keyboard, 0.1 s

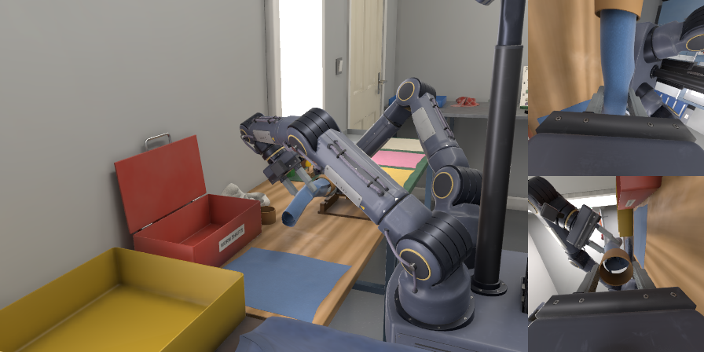R 169 435 1389, -46 0 -89, 0 100 0, 58. L 98 420 1260, 58 76 -30, 67 -65 -35, 39. Camera 560, -1 28 96, 100 4 0

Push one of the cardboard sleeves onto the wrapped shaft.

R> a1 s3 x2 L> x10
